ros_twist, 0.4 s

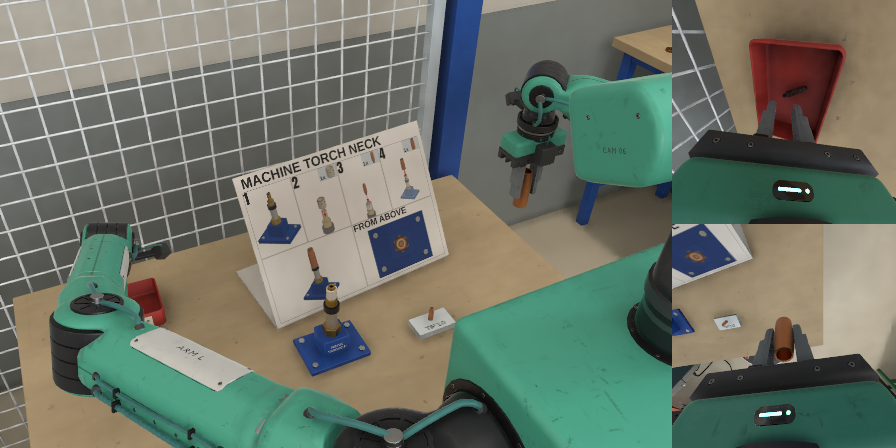R 601 -332 236, -1 -1 -100, 0 -100 1, 26. L 835 416 42, 34 7 -94, -93 16 -32, 24. Base. Camera -156 415 938, 71 -34 -62, -43 -90 0

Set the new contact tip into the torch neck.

right_twist: {linear: {x: 0.000, y: 0.000, z: 0.000}, angular: {x: 0.00, y: 0.00, z: 0.00}}
right_gripper: {position: 0.001}
left_twist: {linear: {x: -0.056, y: -0.069, z: 0.171}, angular: {x: 0.01, y: 0.07, z: -0.06}}
left_gripper: {position: 0.024}
cmd_vel: {linear: {x: 0.000, y: 0.000}, angular: {z: 0.000}}
